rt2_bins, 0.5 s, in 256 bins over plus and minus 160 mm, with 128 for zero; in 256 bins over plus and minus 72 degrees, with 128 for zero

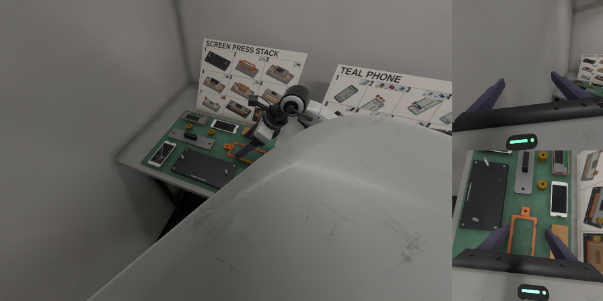R 369 -362 34, 41 18 -89, 40 -92 0, 97. L 361 384 427, 91 -41 -11, -41 -91 0, 128. Base. Head -42 52. Camera 125 -51 505, 45 -41 -79, -68 -74 0

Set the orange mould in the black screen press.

0 123 129 128 128 128 128 62 128 128 128 128 128 128 0 128 128 128 128 128
